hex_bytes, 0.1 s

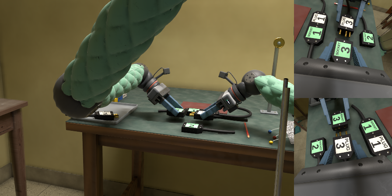R 227 332 1093, -73 63 26, 34 0 94, 54. L 125 333 1130, 74 61 -27, -34 0 -94, 55. Camera 1174, 1 25 97, 100 -2 0

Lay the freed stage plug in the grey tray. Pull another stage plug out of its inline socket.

7FC803823800800800A207DC80481D800800800A2D
